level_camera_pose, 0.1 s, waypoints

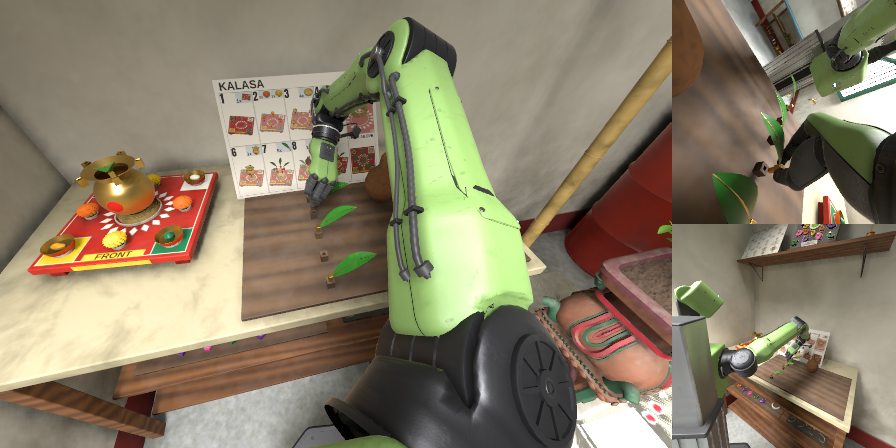R -55 406 488, -42 90 -14, 20 -5 -98, 0, tips 15 35 124, 17 54 125, 6 44 69, -10 40 61. Base. Head -50 45. Camera 1231, 0 71 71, 100 0 0
R486601372458590486520495402000t500500500i500500500m500500500r500500500 B500500500 E500500

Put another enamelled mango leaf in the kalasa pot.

R484598373458591494508497400001t501509497i500493498m500500497r500500497 E501500
